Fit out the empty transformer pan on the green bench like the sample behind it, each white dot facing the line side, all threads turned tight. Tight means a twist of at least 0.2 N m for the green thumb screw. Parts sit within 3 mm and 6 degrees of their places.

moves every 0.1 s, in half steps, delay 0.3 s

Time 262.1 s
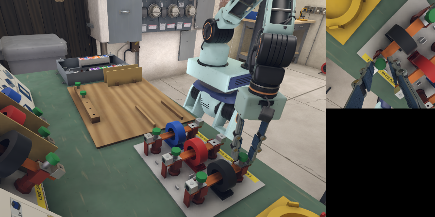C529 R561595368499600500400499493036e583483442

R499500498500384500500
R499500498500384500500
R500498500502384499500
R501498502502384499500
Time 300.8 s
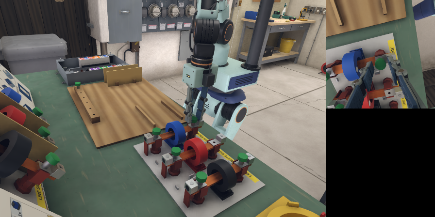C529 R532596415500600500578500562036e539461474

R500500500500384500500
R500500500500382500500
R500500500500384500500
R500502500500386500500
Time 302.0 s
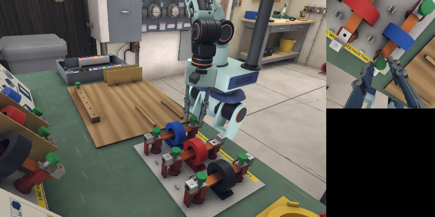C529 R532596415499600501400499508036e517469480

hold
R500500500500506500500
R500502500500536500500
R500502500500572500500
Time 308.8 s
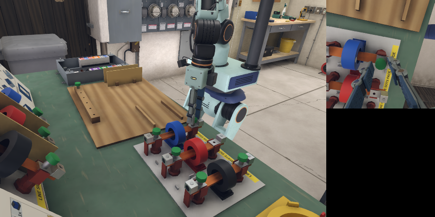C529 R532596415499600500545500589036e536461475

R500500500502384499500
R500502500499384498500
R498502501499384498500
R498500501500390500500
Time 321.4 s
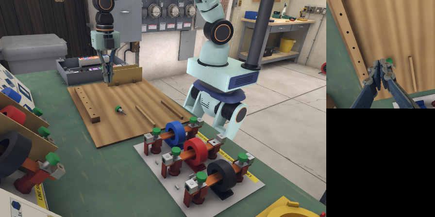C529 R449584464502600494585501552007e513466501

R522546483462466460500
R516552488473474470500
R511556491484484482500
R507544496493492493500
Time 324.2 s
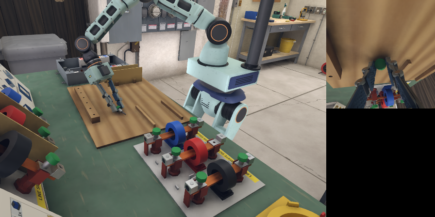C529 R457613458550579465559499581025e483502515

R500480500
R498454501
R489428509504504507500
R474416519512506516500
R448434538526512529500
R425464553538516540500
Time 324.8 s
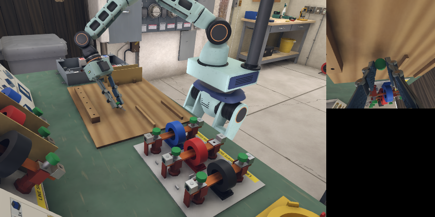C529 R457607458549580465559499580025e484499515

R409486566545520547500
R402492570551522550500
R400492574554522551500
R397492573558522550500
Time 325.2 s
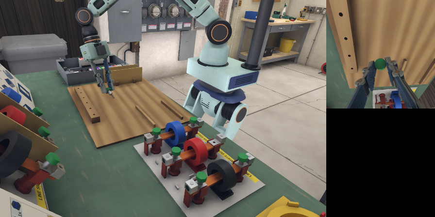C529 R444595467525595479567498574025e494483512

R400492574559522548500
R404492569559522543500
R417496560552518536500
R435502547542514528500
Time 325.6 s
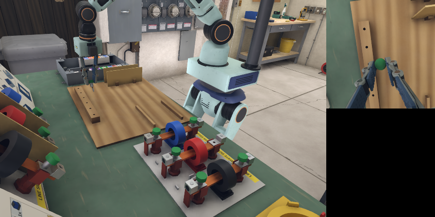C529 R423593483489598517579499561025e501477498

R460512530528508518500
R481522515515504509500
R494522506
R498514501
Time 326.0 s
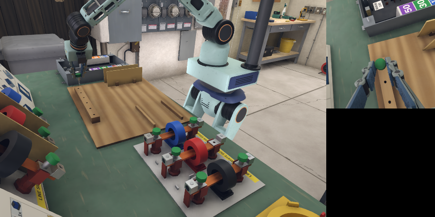C529 R407592494471582550586500550025e499486480

R500508500
hold
hold
hold
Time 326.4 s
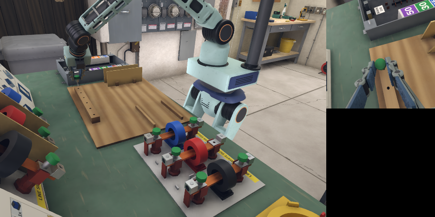C529 R405595495469578554587500550025e497491475

R501506502
R501512502
R501516502
R502518499
R502518499
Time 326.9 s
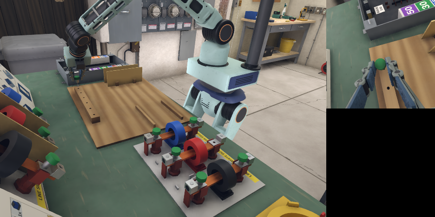C529 R405596495470579554587500550025e497491475

R500518500
R500516500
R500516500
R500512500
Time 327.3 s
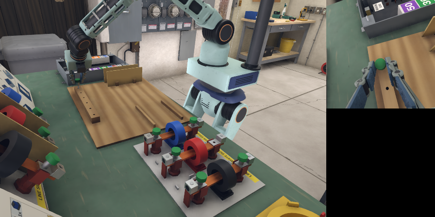C529 R405600495470579554587500550025e496493475

R500508500
hold
hold
hold
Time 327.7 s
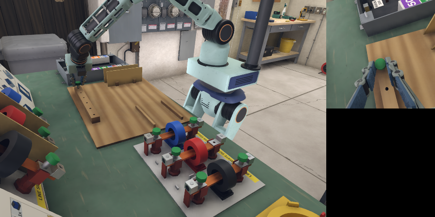C529 R405603496470579554587500549025e495495474

R500500500500500500510
hold
hold
hold
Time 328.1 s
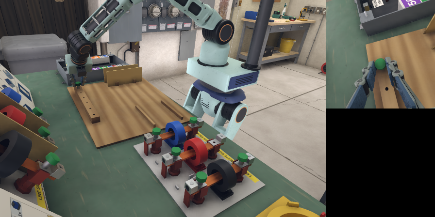C529 R405603495470579554587500550026e495495474

R500490500
R500472500
R498462501491496494500
R498464504476488485500
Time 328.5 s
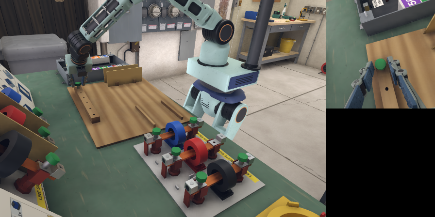C529 R405603495470579554587500550036e495495474

R495470508460482475506
R497474509452478466500
R495478508449476461500
R494482506450476463500
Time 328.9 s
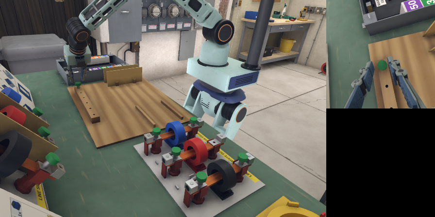C529 R405596496473586543584499555036e496489481

R496496505462482470500
R498512504476490482500
R499520498490494492500
R502516499
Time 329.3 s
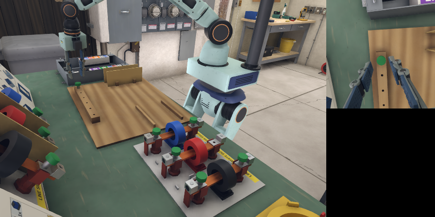C529 R404592497494600508573499568042e490489506

R502508499500500500500
hold
hold
R500516500
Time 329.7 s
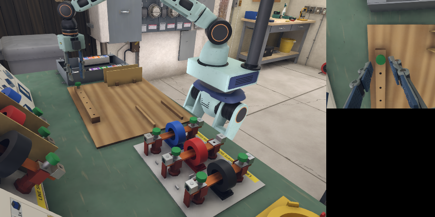C529 R405596497500600501571499571042e486496512

R498530501
R500534500
R500526500
R500518500
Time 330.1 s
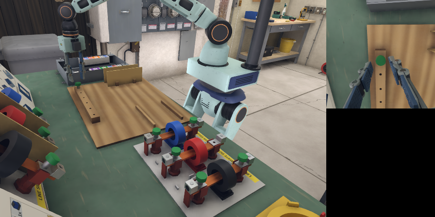C529 R405598498500600501571499570042e486496512

R500512500
hold
hold
R500500500500500500460
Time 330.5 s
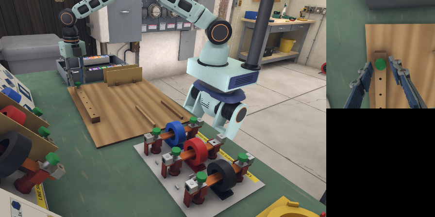C529 R404603498500600501571499570042e484499512

R500500500500500500460
R500500500500500500460
hold
hold
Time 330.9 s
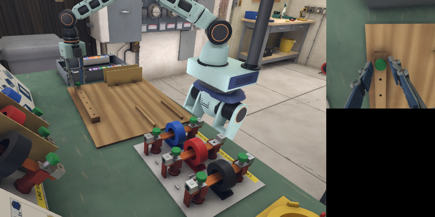C529 R404604498500600501571499570035e484499512

hold
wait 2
R500484500
R502466499
R505448497500498500500
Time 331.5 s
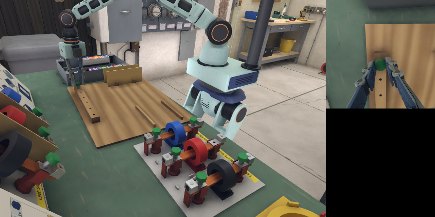C529 R404604498500600501571499570025e484499512

R513444491500492500500
R537458472500480500500
R564478452500466500500
R586486433500456500500
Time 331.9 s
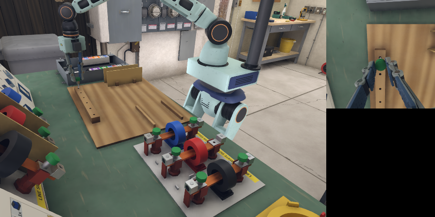C529 R405596497500600501570499571025e486496512

R597484426501450497500
R601484424501448497500
R602486422499446498500
R602486425499446498500
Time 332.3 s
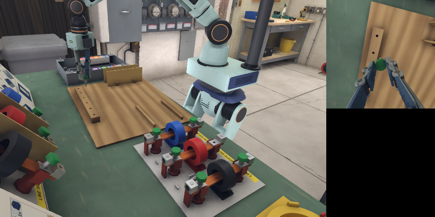C529 R420590486499600501549500587025e494483511

R602486422499446498500
R601486424501448497500
R601486424501448497500
R601486424499448498500
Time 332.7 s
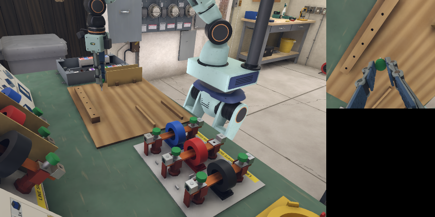C529 R442587470499600501510499599025e506471508

R601486424499446498500
R602486422499446498500
R601486424499448498500e536482475
R601486424500448500500
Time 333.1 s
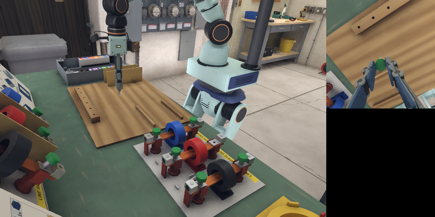C529 R464584453500600500471499596025e515464504

R602484422500446500500
R601484424501446497500
R601486424501448497500
R601486424499448498500
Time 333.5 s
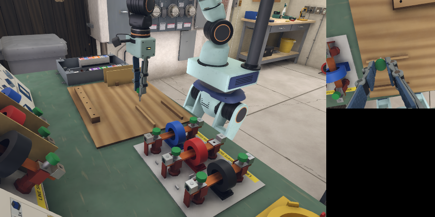C529 R486581437499600501436499577025e523460498

R602486422499446498500
R601486424499448498500
R599486425499448498500e475524461
R601484424499446498500e458536456
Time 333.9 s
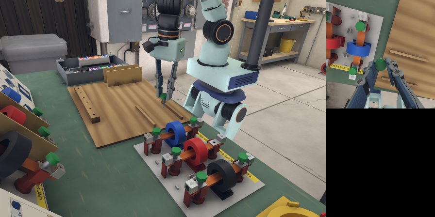C529 R508578420499600501411499545025e527460492

R599488425499448498500e453548445
R592506429499452498500e466550432
R580528437499458498500
R556550457499470498500
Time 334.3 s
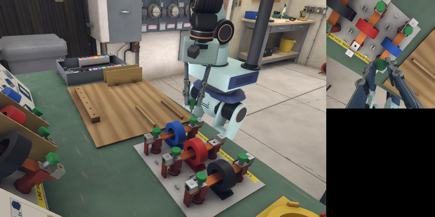C529 R530575404499600501400499506025e522464483

R530564476497484499500
R511554491497494499500
R503538498
R500522500
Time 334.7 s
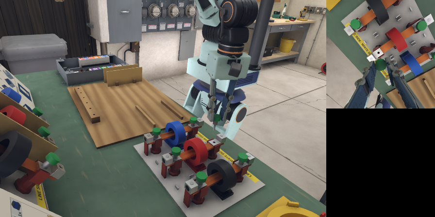C529 R545582392500600501402500479025e518474468

R498512501
R500504500
hold
hold
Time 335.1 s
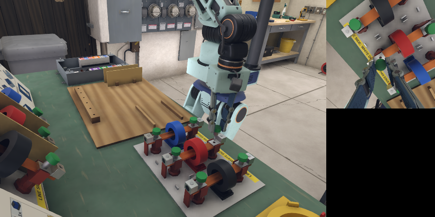C529 R546590392500600500403500478025e517478464

hold
R500504500
R501508502
R501512502
R498510501
R498508501
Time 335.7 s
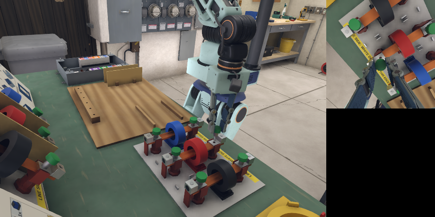C529 R546590392500600500402500478025e517479463

R500506500
hold
hold
hold
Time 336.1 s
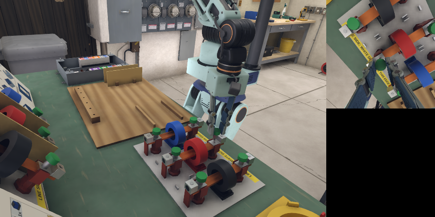C529 R546592392500600500402500478025e517479463

R500506500
R500514500
R500518500
R500514500500506500500
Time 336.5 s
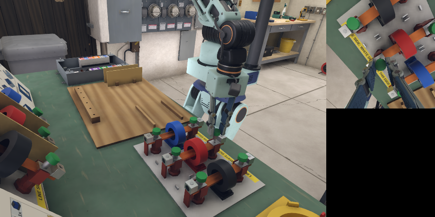C529 R546593392500600500402500478025e517480462

R500508500500536500500
R500502500500570500500
R500500500500596500500
R500500500500610500500
